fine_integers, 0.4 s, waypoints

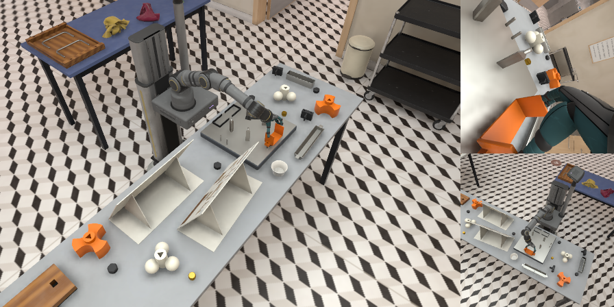R 654 54 117, 36 0 -93, -1 100 0, 81, tips 13 -21 98, 18 84 106, 4 80 106. Base. Camera 1228 -1056 1334, -40 52 -75, 79 62 1
65421,5418,11708,-164,27716,40,8060,1257,-2051,9817,1806,8401,10564,367,8041,10595,0,0,0

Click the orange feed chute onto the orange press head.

65379,5406,9760,-159,27713,41,7543,1104,-1001,10167,1725,6777,10807,371,6861,10574,3,-4,-2
